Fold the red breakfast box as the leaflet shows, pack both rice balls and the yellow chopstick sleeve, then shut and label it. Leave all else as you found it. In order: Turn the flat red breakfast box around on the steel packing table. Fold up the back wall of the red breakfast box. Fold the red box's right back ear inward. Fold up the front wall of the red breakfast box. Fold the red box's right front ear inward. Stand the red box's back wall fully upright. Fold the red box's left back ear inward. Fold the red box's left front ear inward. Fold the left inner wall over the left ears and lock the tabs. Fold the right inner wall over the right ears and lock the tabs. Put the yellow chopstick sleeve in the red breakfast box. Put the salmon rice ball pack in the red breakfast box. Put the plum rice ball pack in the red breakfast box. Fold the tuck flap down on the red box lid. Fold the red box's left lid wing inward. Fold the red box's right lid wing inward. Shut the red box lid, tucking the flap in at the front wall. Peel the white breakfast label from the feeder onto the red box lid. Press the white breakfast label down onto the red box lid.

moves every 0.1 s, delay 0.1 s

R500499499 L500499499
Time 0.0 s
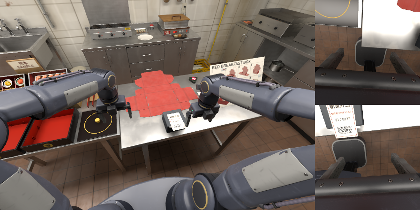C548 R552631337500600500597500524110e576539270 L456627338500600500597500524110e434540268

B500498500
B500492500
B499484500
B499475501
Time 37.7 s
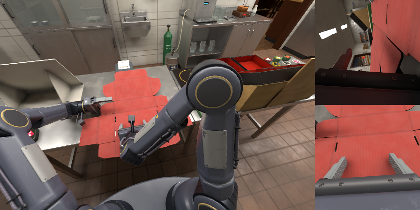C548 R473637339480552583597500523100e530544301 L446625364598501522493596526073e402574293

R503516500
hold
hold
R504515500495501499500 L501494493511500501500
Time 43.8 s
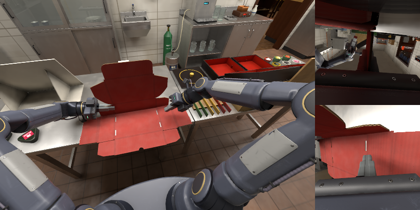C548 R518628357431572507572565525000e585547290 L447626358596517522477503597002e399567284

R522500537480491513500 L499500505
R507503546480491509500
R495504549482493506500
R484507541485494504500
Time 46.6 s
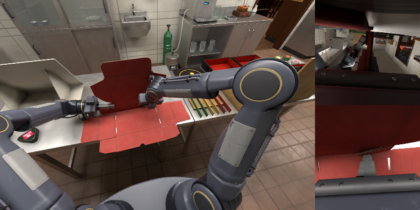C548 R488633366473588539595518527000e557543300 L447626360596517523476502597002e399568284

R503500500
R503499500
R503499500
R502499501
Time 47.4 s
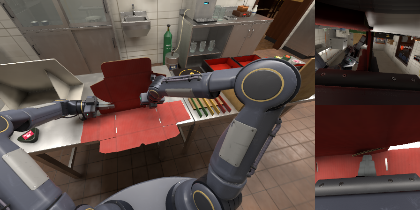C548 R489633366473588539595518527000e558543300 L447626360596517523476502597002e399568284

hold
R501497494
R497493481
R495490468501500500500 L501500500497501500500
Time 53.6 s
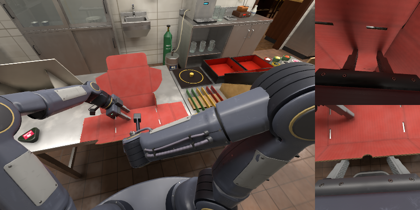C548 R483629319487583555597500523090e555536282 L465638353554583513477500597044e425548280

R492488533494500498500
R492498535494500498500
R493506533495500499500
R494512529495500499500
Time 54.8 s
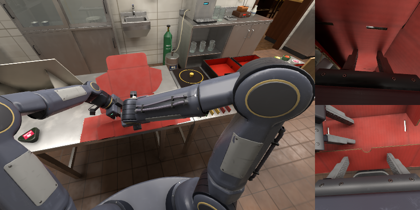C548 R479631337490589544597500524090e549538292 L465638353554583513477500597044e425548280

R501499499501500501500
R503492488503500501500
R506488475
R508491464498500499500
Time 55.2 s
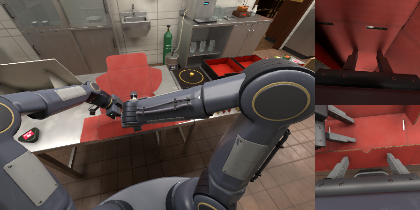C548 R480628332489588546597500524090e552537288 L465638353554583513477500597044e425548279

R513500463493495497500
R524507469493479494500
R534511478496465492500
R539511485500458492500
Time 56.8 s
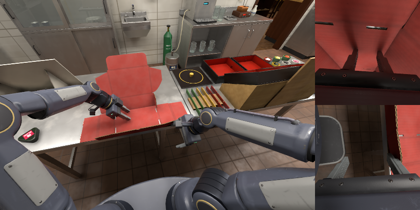C548 R523637327455588517478470593090e585543262 L465638353553584513477500597044e424548280

R478491525491500497500
R473491517489501492500
R469492510489501490500
R467495504490501491500
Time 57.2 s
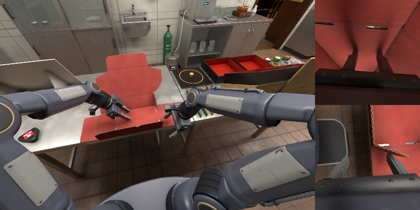C548 R513634334463593504476486596090e570538276 L465638353553584513477500597044e425548279

R466498500492501492500
R466501497494501493500
R467501496495500494500
R478500498496500496500
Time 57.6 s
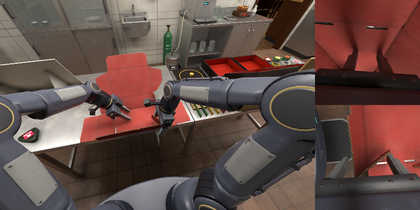C548 R499634333473596495476498597090e556536284 L465638353553583513477500597044e425548279

R491500499
hold
hold
hold
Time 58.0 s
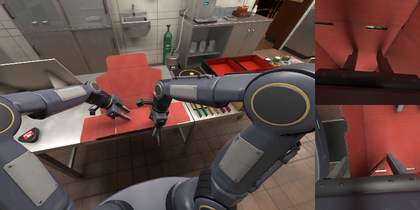C548 R497634333475597494477500597090e553536285 L465638353554583513477500597044e425548279

hold
hold
R501500500
hold
hold
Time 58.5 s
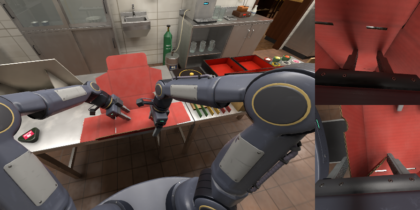C548 R497634333475597494477500597090e554536285 L465638353554583513477500597044e425548279

hold
R500500500500500500460
R500500499500500500460
R500500499500500500460
hold
R501500500500500500460
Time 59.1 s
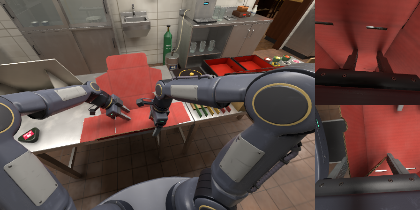C548 R497634333475597494476500597076e554536285 L465638353554583513477500597044e425548279

R501500501500500500460
R500500500500500500490
R500500500500500500470
hold
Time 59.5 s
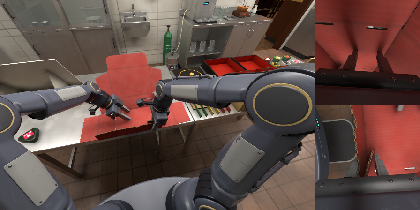C548 R497634333475597494477500597028e554536285 L465638353554583513477500597044e425548279

hold
hold
hold
hold
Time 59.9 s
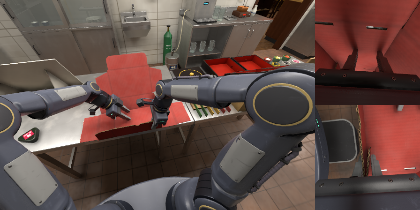C548 R497634334474597494477499597010e554536284 L465638353554583513477500597044e425548279

hold
R500500498499499500497
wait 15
R500500498499499500540 L500511499500500501460
L500511499500500501460
L500511499499500501460
hold
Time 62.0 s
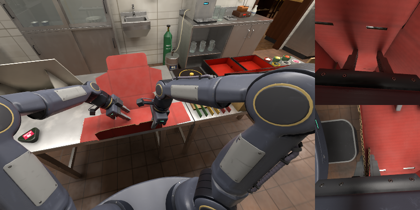C548 R497634334474597495477499597009e554536284 L465638353554583513477500597037e425548279

L500512499500500501470
hold
hold
hold
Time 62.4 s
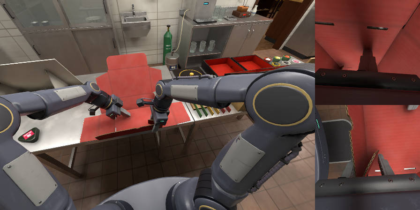C548 R497634333474596494476500597050e554536285 L465638353554583513477499597000e424548279

hold
hold
R500490500
R500470500
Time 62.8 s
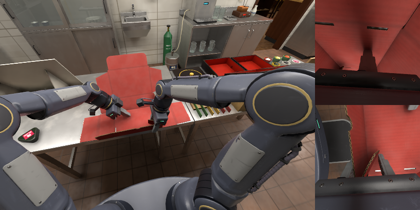C548 R497634333475597494476500597050e554536284 L465638353554583514477499597000e425548279

R501456501501505501500
R502456503502515503500
R504469506503527505500
R506484508504538507500
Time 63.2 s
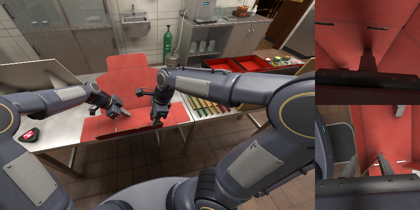C548 R498618334471596499490498599049e564536277 L465638353554583514477499597000e424548279

R508494510505544508500 L497503498499500499500
R510498511505547509500 L491487495500500495500
R510498510505546509500 L481474492502500491500
R509497508505545509500 L471473491504499487500
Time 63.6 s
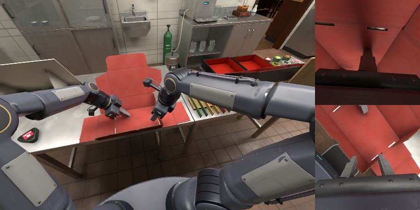C548 R501615338468591525550493587049e575539271 L463635351557581513477501597000e421547274

R510498508505544509500 L464482491504500485500
R511499509505545509500 L459490491503500484500
R512499508505543508500 L459493491503500484500
R508498504504529505500 L457494491504500484500
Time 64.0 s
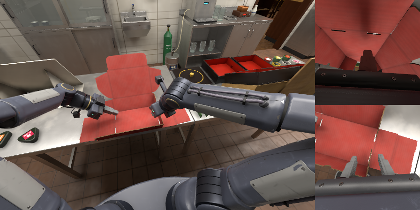C548 R506614342481586548591498541049e577539270 L448628348572567518476500597000e412549270

R503499501502513503500 L455494491504500484500
L454494490504500483500
L456494490504500484500
R501500499 L471496493503500489500
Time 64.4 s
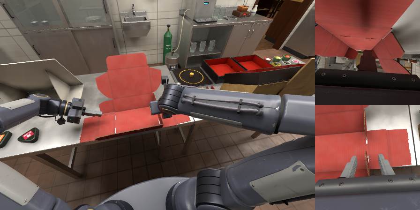C548 R507614343487584553597500524049e577539271 L429626344586547521476500597000e402556270

L488498497
hold
hold
R499512504
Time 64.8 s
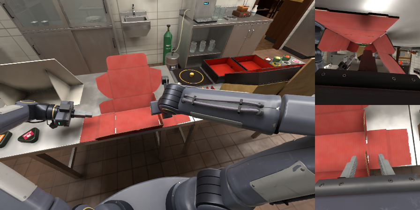C548 R507614343487584553597500524049e577539271 L424625343589541522476500597000e400558271

R498524510
R498531513
R498528513501500500500
R497526512e470495509
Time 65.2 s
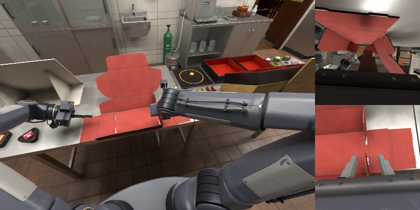C548 R506623347487584553597500524049e568537274 L424625343589541522476500597000e400558271

R497524512
R498520510
R499516507 L500500503
R500513504 L495505521500496498500
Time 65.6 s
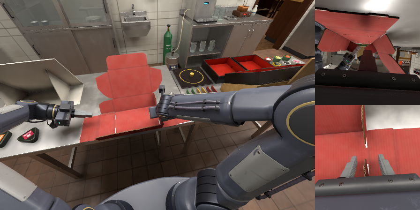C548 R505633351487583554597500524049e557535278 L424625343589541522476500597000e400558271

R500511503 L490511541501492495500
R499507507 L488515552502491494500
R498507511 L494515552502492494500
R498507515 L513510538501498496500
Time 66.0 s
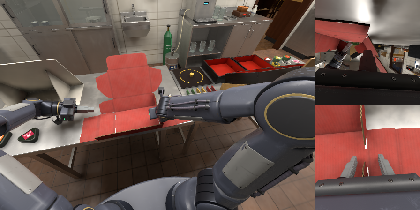C548 R504635354487584553597500524049e553536281 L420629359589535531467500594000e396570282

R499508513 L533505523501504499500
R500509509 L545502513501509500500
R501509505 L547501509501510500500
R502508502 L539497504500509499500
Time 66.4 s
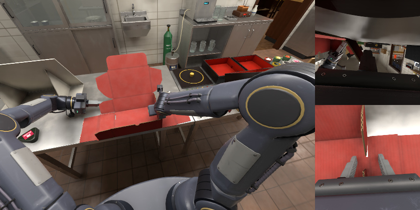C548 R503637358487585552597501524049e550536284 L433632369591532525474500596000e400574291

L533492497500508497500
L521489488501506496500
L513487481501505495500
L506489479501503496500
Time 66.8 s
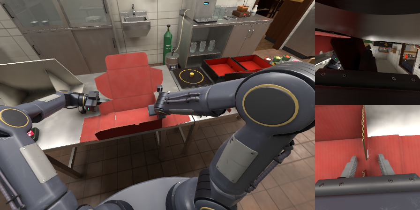C548 R503638358487585551597501524049e550536284 L444629367595528516484500599000e402572291

L505493481501502497500
L503496488500501498500
L502498495500501499500
hold
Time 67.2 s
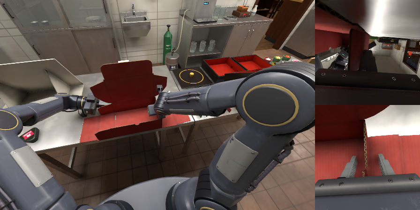C548 R503638358486585551597501525049e550536285 L446627361596524513486500599000e401570289

L501499499
R502506502503501500460
R502506502503501500460
R502506503504501500460
hold
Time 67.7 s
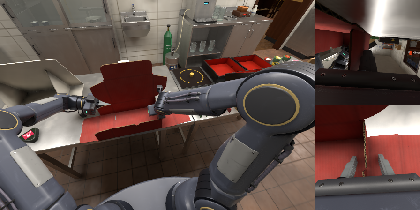C548 R502638358486585551597501525049e550536285 L446627361596524513487500599000e401570288

R503506503503501500460
R503506502503501500469
hold
hold
